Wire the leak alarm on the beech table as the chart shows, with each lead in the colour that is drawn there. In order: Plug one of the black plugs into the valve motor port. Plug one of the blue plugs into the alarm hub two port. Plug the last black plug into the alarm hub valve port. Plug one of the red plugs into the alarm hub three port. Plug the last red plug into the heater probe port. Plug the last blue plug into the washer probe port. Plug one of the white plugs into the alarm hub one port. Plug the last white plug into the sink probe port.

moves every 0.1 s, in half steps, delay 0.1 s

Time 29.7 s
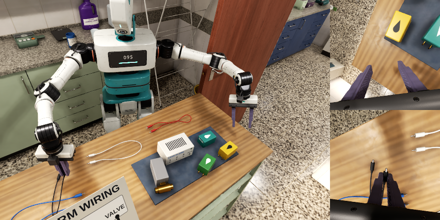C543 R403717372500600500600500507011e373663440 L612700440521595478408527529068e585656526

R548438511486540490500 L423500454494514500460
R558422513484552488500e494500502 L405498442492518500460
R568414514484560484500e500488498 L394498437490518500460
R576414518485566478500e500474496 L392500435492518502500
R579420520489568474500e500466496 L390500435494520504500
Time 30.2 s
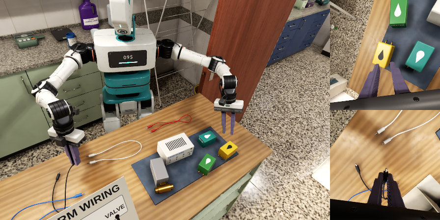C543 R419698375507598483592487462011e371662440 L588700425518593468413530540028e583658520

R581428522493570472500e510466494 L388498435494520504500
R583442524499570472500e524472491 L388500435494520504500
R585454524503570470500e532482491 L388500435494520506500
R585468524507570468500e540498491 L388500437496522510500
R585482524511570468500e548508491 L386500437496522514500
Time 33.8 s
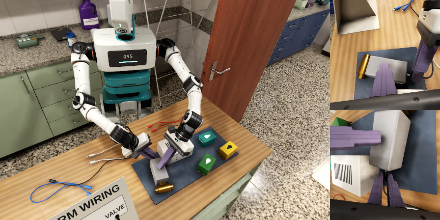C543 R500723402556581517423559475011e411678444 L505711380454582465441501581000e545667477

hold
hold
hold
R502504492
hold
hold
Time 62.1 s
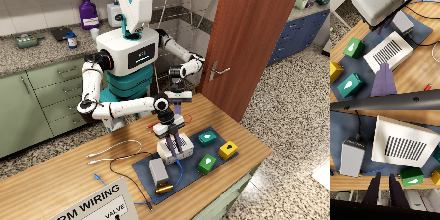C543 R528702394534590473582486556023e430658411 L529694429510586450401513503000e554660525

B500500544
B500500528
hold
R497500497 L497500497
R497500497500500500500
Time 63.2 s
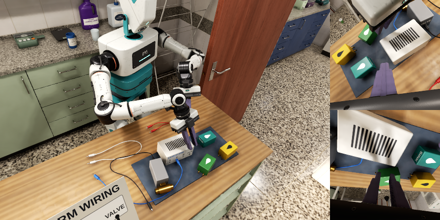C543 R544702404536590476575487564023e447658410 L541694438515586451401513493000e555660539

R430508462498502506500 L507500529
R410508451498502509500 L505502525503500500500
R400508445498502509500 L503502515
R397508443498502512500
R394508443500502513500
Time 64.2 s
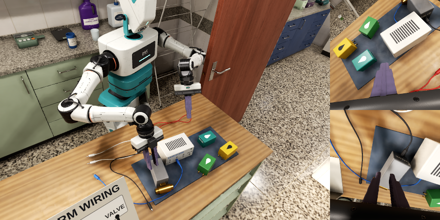C543 R495708378517596480578500563023e412656408 L542695445515587453401514493000e557660543

R423556467526502522500
R447558479518500515500
R474554491509500508500
R493548496
R500542500499500502500
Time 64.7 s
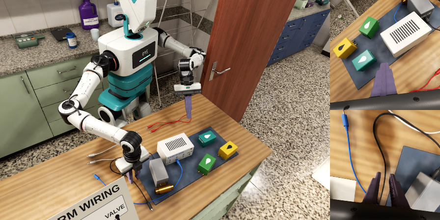C543 R477722370501600500578499563023e412658408 L542695445515587454401514493000e557660543

R500534500
R501520498
hold
hold
hold
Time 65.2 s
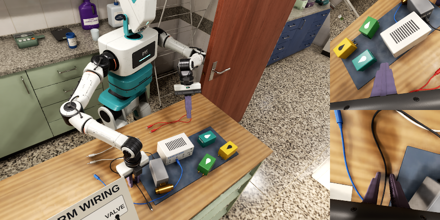C543 R477730370500600500578500563023e412660408 L542694445516587453401514493000e557660543

R503502500500500500477
hold
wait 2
R500502500
hold
R493494505
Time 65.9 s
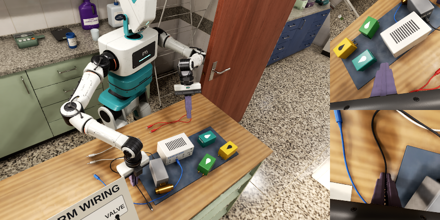C543 R477730370500600500578500563003e413660408 L542695445515587454401514493000e557660543

R486480514
R474476531
R458486551
R445496563
R441500565
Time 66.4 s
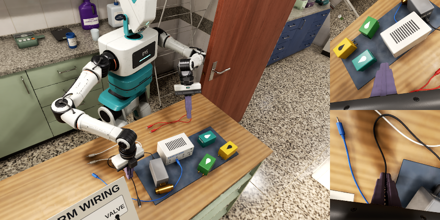C543 R470727378500600499578501563003e404658410 L542695445515587454401514493000e557660543

R442500566
R443500565
R452508554
R471518535
R485520518
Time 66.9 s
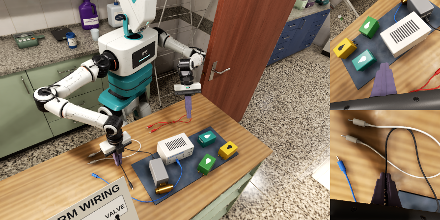C543 R455728394500600499578500563003e385651417 L542694445515587453401514493000e557660543

hold
hold
hold
R500500500500500500520
hold
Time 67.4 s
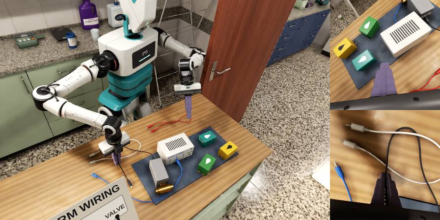C543 R454730396500600500578500563003e384651418 L542695445515587454401514493000e557660543

hold
hold
hold
R500486500
R501464498
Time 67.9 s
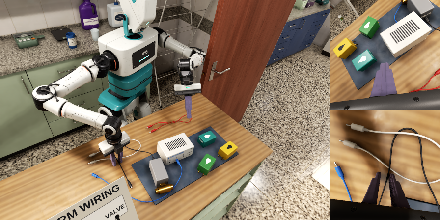C543 R454729396500600500578500563023e384651418 L542695445515587454401514493000e557660543

R509444489500502500500
R518428476500504500500
R532428456500506500500
R544436438500508500500
R554452426500510500500e579514462
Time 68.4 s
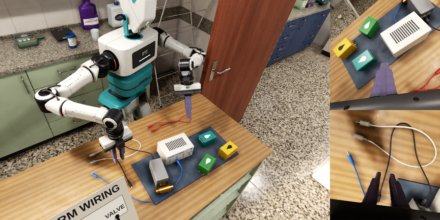C543 R460713389500600500580500560023e387651416 L542694445516587454401514493000e557660543

R560466419500510500500 L500500500502500501500
R550498427499510502500 L500500500
R536536447499508502500
R521552468497504500500
R509546486
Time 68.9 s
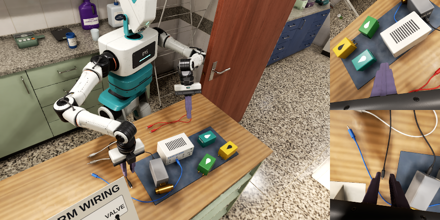C543 R472712371500600501585500553023e408655408 L542695445515588454401513493000e557660542

R501528496
R500512500
hold
hold
R497526495
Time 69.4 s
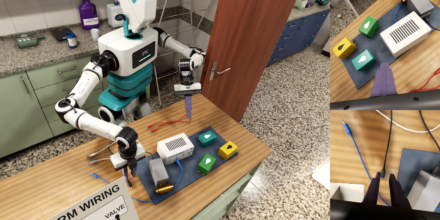C543 R473717370500600500585500553023e409657408 L542695445515588454401513493000e557660542

R496550492500498500500
R498552493
R500542497
R501534498
R500528500
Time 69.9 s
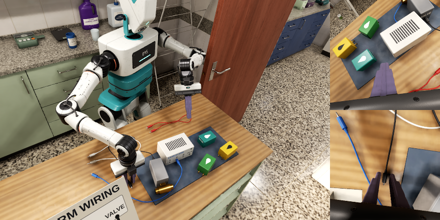C543 R472727369500600500584500554023e409659409 L542695445515588454401513493000e557660542

R500516500
hold
hold
R500504500500500500477
hold
hold
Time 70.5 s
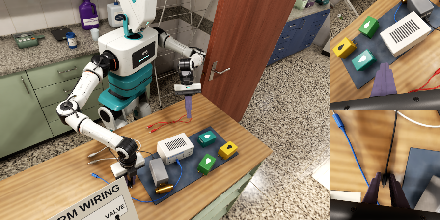C543 R472730369500600500584500554022e409660409 L542694445515588454401513493000e557660542

hold
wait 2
R499488502
R496462505
R495442506
R494440508
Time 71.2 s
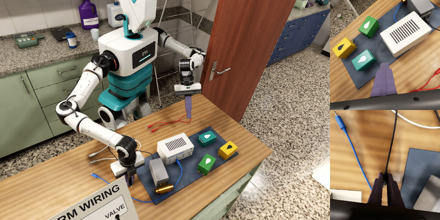C543 R472727369500600500584500554011e408659409 L542695445515588454401513493000e557660542

R495456506
hold
R500498500
hold
hold
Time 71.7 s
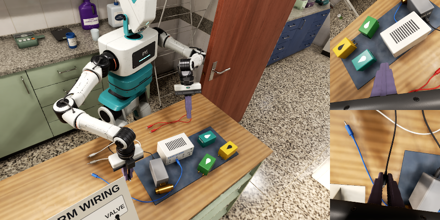C543 R471718371500600500584500554011e407657409 L542695445515588454401513493000e557660542

hold
R509494518500516497500
R519488537497534495500
R528480554496550492500
R533476569498564490500
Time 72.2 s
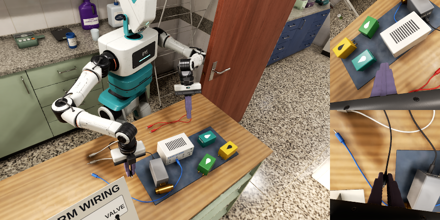C543 R473716374502600498590499543011e405657409 L542695445515588454401513493000e557660542

R537474578499572489500
R540472580502576486500
R540470580503576484500
R541472579503576484500e508492496
R545474571506576484500
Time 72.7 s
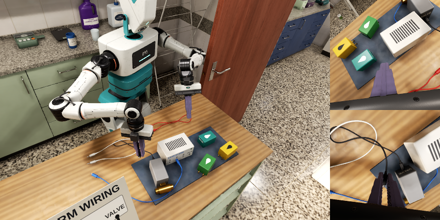C543 R484708397511599492595487472011e403656410 L542695445515588454401513493000e557660542

R548478564508576484500
R553482552513574485500
R556484539514574486500
R560486524516574487500
R567490514516572487500
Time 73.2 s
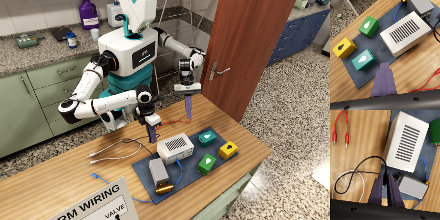C543 R496703411518598490557482420011e413656408 L542695445515588454401513493000e557660542

R568494502519570490500
R572498492520570491500 L498500496
R575500482522570495500 L491500474496506499500
R577502476521570497500 L478502448491514498500
R579502474523570498500 L468506423487520500500
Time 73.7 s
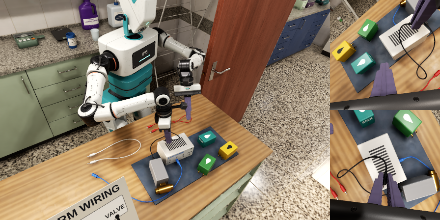C543 R518702410519598497486499401011e431659407 L540694441514586452401514496000e556660541

R580502473523568498500 L464510412484524500500
R580502470521568500500 L471522434488518498500
R580504470520568501500 L485530464493510499500
R577504473520566501500 L494520485
R570508475519560503500 L498508496497502500500
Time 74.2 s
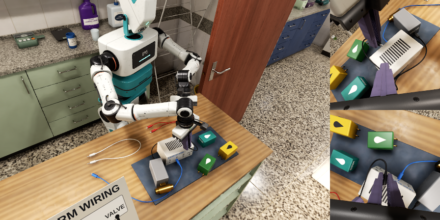C543 R539703403518598507429518431011e454658413 L534700425507582443402515510000e550663533

R547520482512542502500
R525532489504522501500
R509524492
hold
hold
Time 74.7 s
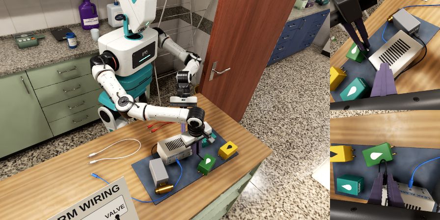C543 R548708400519598510413521454011e467657419 L533700425506581442402515510000e550664534

hold
hold
R500520500 L500516500
R500540500500502500500 L501532498
R498552499 L503536497
R498552499 L501532498
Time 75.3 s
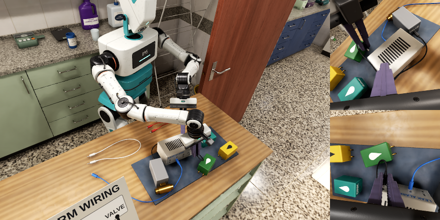C543 R548712400519598509413521455011e466659419 L533703425506581442402515510000e550665534

R499548502502500501500 L500528500501500498500
R499540504 L504524501503498500500
R496528507 L506532502506498499500
R495516509 L506542502508498499500
R498508506 L507544504
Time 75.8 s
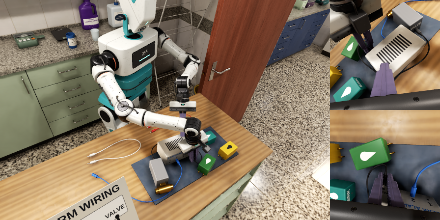C543 R547723401518598510413521455011e465664419 L534707425507581442402515510000e549667534

hold
hold
hold
hold
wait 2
R505504494
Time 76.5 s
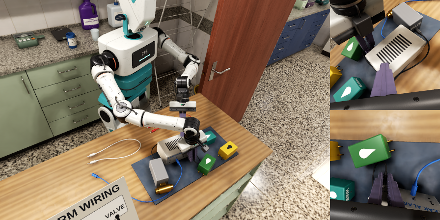C543 R547724402518598510413521455011e464665419 L534707425507581442402515510000e549668534

hold
R504506495
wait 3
R503504497500500500500
hold
R501504498
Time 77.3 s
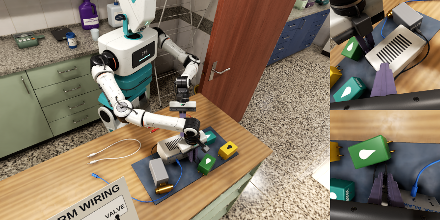C543 R547724402518598509413521455011e464665419 L534707425507581442402515510000e549668534

R500504503500500500500
R498504506
R498506506502500501500
R501506506
R501506506503498503500
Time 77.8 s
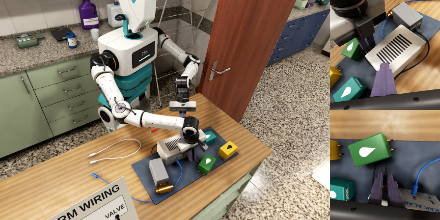C543 R547724403519598509413521455011e462666418 L534707425507581442402515510000e550668534

hold
hold
hold
R499504507
R497504510
R497506513
